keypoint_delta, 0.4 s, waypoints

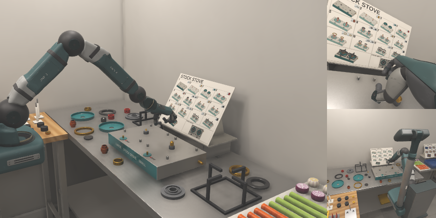R 15 534 1514, 7 93 35, 99 -12 11, 19, tips 17 23 106, 17 71 108, 6 43 74. Base. Camera 695, 0 29 96, 100 -1 0

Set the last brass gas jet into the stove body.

R461507616507515435502510472t500500500i499501500m500500500 B500500500
